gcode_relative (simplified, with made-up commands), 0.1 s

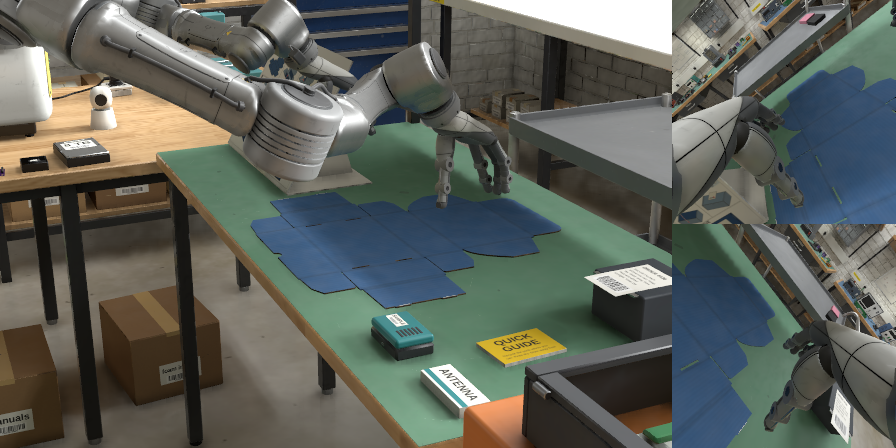R 741 -225 933, 1 -12 -99, 96 29 -2, 104, tips 9 -10 133, 25 112 135, 6 113 135, -11 113 131. L 664 120 958, 0 0 -100, -100 0 0, 104, tips 9 10 133, 25 -112 135, 6 -113 135, -11 -113 131. Base. Camera -53 -1641 1477, 35 87 -35, 93 -38 -2

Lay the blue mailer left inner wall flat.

T1 G91 G1 X-7.0 Y2.5 Z-3.3 A0.8 B3.4 C-4.1 S103.7
